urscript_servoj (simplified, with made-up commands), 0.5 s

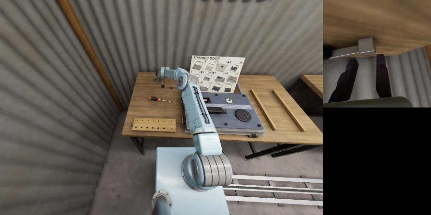R joints -4 78 27 48 -15 25 -37, 832 235 47, 50 41 -77, -63 77 0, 33. Torso joints 565. Base. Head 0 55. Camera 12 185 742, 57 0 -82, 0 -100 0
servoj([-0.0619, 1.3562, 0.4682, 0.8400, -0.2571, 0.4371, -0.6489])
rq_move(139)
set_torso([0.565])
set_base([0.000, 0.000, 0.0000])
set_head([0.0003, 0.9607])

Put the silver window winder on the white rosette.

servoj([-0.0736, 1.4084, 0.4686, 0.7918, -0.2574, 0.4299, -0.6554])
set_base([0.000, 0.000, -0.0001])
